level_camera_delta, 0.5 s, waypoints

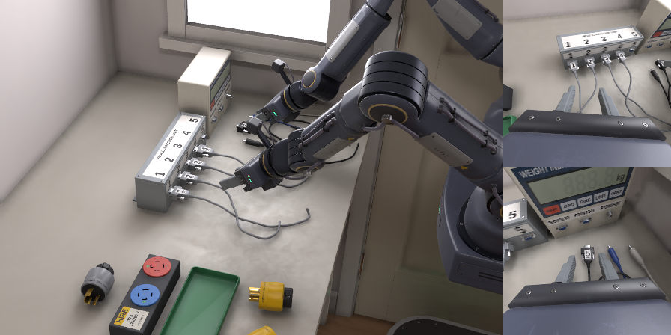R 41 1007 1547, -64 67 37, 50 0 87, 44. L -11 946 1217, -61 66 44, 59 0 81, 44. Camera 1058, 2 60 80, 100 -3 0

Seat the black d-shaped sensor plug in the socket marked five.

R500500500500500500500 L500500499500501500500
